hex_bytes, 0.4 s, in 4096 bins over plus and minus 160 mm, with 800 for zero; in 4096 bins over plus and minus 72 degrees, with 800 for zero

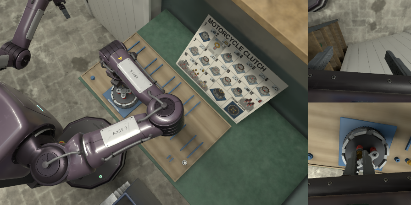R -127 944 336, 0 100 0, 83 0 -55, 11. L -428 930 730, 0 100 0, -39 0 92, 110. Base. Camera 1056, 1 97 26, 100 -1 0

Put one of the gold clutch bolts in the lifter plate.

8017FD8017FE803D88FFF800800800800800800000800800800
